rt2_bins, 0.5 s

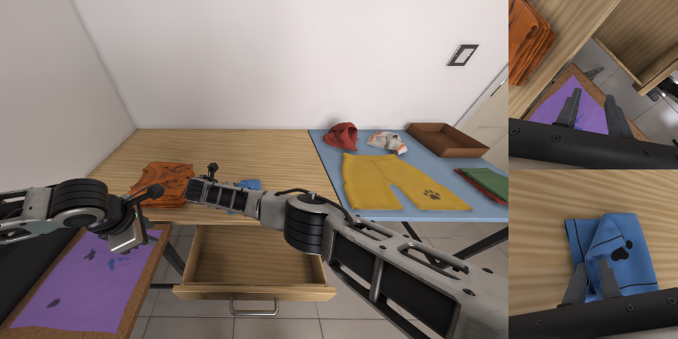R 530 82 827, 54 -31 -79, 9 -90 42, 20. L 341 270 913, 26 0 -97, -84 -49 -22, 36. Base. Head 0 42. Camera 124 0 1330, 74 0 -67, 0 -100 0

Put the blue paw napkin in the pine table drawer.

0 128 133 129 143 135 127 208 128 128 128 128 128 128 172 128 128 128 128 128
